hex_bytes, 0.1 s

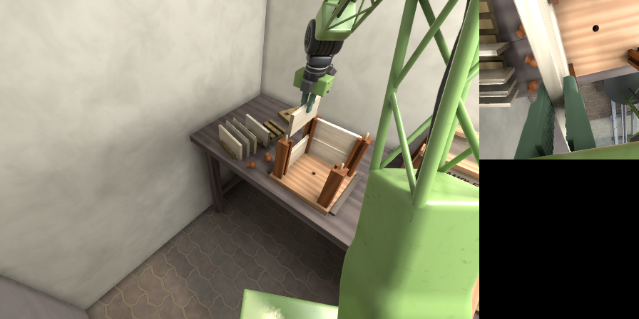R 234 438 671, 0 100 1, 73 0 -68, 12. Base. Camera 723, 0 71 70, 100 0 0

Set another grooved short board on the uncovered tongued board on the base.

80980181D800800800FFF800800800
